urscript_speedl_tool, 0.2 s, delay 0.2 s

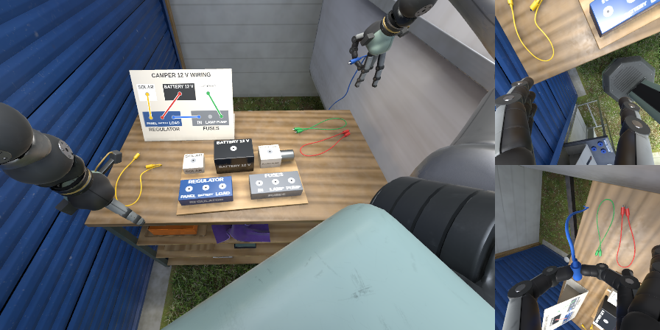R 377 339 717, -13 87 48, 35 49 -80, 8, tips 0 -15 128, 23 104 128, 0 11 130, -23 79 145. L -333 462 223, -9 99 14, 89 15 -44, 126, tips 0 76 145, 23 -74 147, 0 -74 147, -23 -74 147. Base. Head -31 52. Camera 682, 0 79 61, 100 0 0

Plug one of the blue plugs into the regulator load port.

speedl(in_tool([0.068, -0.185, -0.001, 0.51, 0.42, 0.22]), a=5) # right
rq_move(255) # right
set_thumb([0.000, 0.000, 0.000]) # right
set_index([0.000, 0.000, 0.000]) # right
set_middle([0.000, 0.000, 0.000]) # right
set_ring([0.000, 0.000, 0.000]) # right
speedl(in_tool([0.000, 0.000, 0.000, 0.00, 0.00, 0.00]), a=5) # left
rq_move(0) # left
set_thumb([0.000, 0.000, 0.000]) # left
set_index([0.000, 0.000, 0.000]) # left
set_middle([0.000, 0.000, 0.000]) # left
set_ring([0.000, 0.000, 0.000]) # left
set_base([0.000, 0.000, 0.00])
set_head([0.00, 0.00])
